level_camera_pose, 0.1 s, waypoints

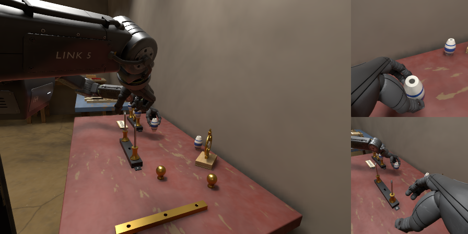R -117 109 453, -47 83 30, 53 0 85, 46, tips 12 10 105, 20 68 105, 5 69 105, -9 34 55, -18 32 50. L -90 294 910, 28 87 -41, -83 0 -56, 33, tips 14 -12 105, 20 -58 105, 3 -58 102, -8 -34 56, -18 -33 50. Camera 386, 2 27 96, 100 -7 0
R471527363453583530553500585046t500500500i500500500m500500500r500500500l500500500 L477574478528587459417500444033t500500500i500500500m500500500r500500500l500500500

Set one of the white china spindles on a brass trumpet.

Rt501499500m500501499r500499501 L477573477527587458417500445018t501489499i499504499m500503499r500500498l500501500
